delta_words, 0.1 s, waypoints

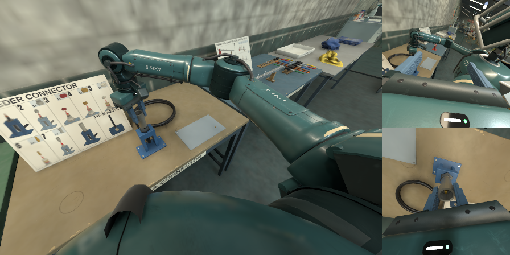R -200 327 370, 0 100 1, -45 1 -89, 35. L -285 37 -39, 68 7 73, 73 -9 -67, 110. Base. Head -21 47. Camera 534, 0 73 69, 100 0 0

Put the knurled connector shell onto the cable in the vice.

R down 2 cw 6 close 35 L right 0 B500500500 E505500
